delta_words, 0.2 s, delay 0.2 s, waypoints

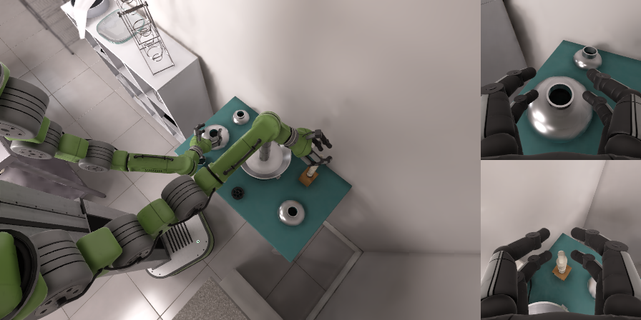R 255 751 310, 81 58 -11, -13 0 -99, 28, tips 19 -22 147, 18 22 147, -18 22 146, -18 -22 146. L -178 970 521, 30 44 85, 94 0 -33, 68, tips 18 42 147, 18 -42 147, -18 -42 147, -18 42 147. Base. Camera 1065, -4 93 36, 100 4 0

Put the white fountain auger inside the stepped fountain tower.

R right 5 down 17 near 1 tipaway 0 close 14t500508500i500493500m500493500r500507500 L right 0 close 1t500500500i500500500m500500500r500500500 B500500500
